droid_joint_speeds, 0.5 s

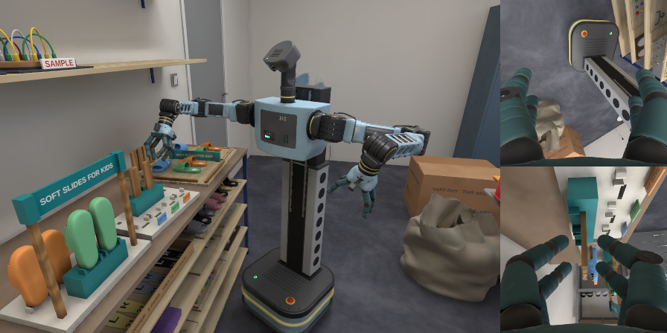R joints 85 79 -73 114 -93 65 102, 533 -294 198, 55 26 -80, -41 91 1, 31, tips 19 -24 131, 19 23 131, -19 23 131, -19 -23 131. L joints 102 118 -93 123 -67 105 -78, 243 413 137, -14 -37 -92, 6 -93 36, 112, tips 19 66 131, 19 -66 131, -19 -66 131, -19 66 131. Torso joints 654. Base. Camera 1074 782 594, -66 -66 -37, -70 71 -2

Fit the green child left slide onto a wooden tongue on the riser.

[0.01, 0.42, 0.10, -0.01, 0.49, 0.53, -0.48, 0.40, 0.000, -0.012, 0.000, 0.000, 0.011, 0.000, 0.000, 0.011, 0.000, 0.000, -0.011, 0.000, 0.00, -0.01, 0.00, -0.01, 0.00, 0.00, 0.00, 0.00, 0.000, 0.000, 0.000, 0.000, 0.000, 0.000, 0.000, 0.000, 0.000, 0.000, 0.000, 0.000, 0.000, 0.000, 0.000, 0.000]
